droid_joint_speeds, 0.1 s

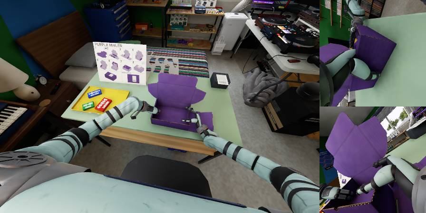R joints 26 39 -66 81 47 40 61, 450 -76 75, 20 98 -1, 97 -20 11, 79, tips 18 -5 105, 17 84 106, 6 88 105. L joints 25 34 -37 88 84 -54 -63, 467 114 19, 44 -9 -89, 6 100 -7, 9, tips 11 -25 105, 18 -44 105, 4 -48 105. Torso joints 322. Base. Head 10 52. Camera 86 12 642, 57 11 -82, 17 -98 -1

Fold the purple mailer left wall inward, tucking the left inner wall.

[-0.01, 0.00, 0.01, 0.01, 0.01, -0.01, -0.01, 0.01, 0.000, 0.000, 0.000, 0.000, 0.000, 0.000, 0.000, 0.000, 0.000, 0.03, 0.09, 0.02, 0.13, 0.15, -0.08, -0.01, 1.00, 0.000, -0.025, -0.014, -0.008, 0.025, -0.015, 0.000, 0.000, 0.000, -0.001, 0.000, 0.000, 0.00, 0.00, 0.00]
